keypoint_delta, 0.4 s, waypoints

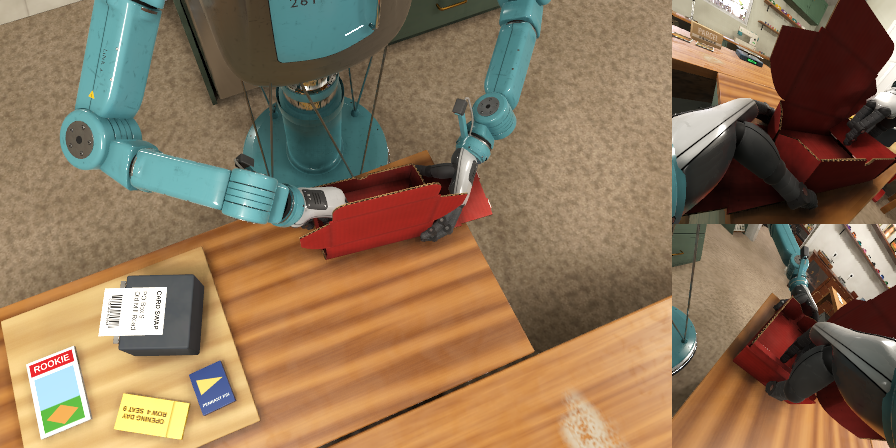R -26 888 355, 1 100 0, 97 -1 25, 22, tips 15 21 124, 15 74 126, 6 44 74. L 135 915 398, -89 37 -26, -26 4 96, 96, tips 15 20 119, 21 -115 118, 4 -112 122. Base. Camera 930, -1 93 37, 100 1 0

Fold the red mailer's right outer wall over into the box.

R514506504470493492479503494t500500500i500499500m499500500 L500500500501500500501500500t500488504i499507503m500507501 B500500500
